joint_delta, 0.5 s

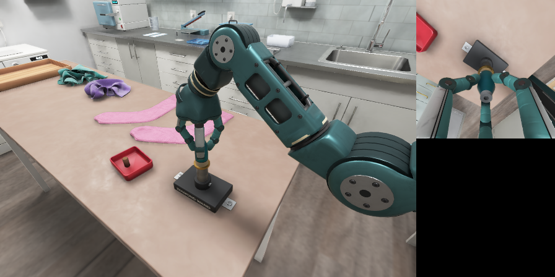R joints 10 46 81 8 -87 170, 646 -85 154, 0 0 -100, -100 -4 0, 25, tips 0 -20 152, 19 11 152, -18 11 152. Torso joints 845. Base. Camera 436 227 460, 42 -69 -60, -86 -51 -2

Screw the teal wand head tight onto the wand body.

R509505490544492447507t500496500i503502500m498501500 B500500500
